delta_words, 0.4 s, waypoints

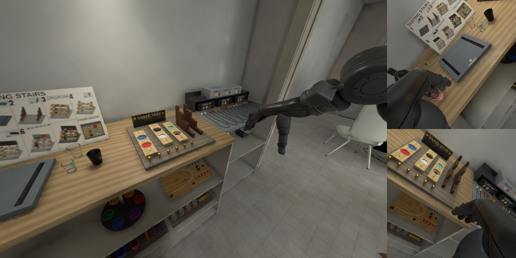R 211 204 317, -4 100 8, -49 -9 87, 96, tips 15 -12 123, 21 106 124, 4 106 125, -13 107 122, -28 104 102. L -588 156 -128, 0 100 0, 24 0 -97, 96, tips 15 12 123, 21 -106 124, 4 -106 125, -13 -107 122, -28 -104 102. Base. Head -14 23. Camera 438, 2 50 87, 100 -3 0

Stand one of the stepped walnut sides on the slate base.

R right 1 tipaway 0t500500500 L right 1 up 1 B537407481
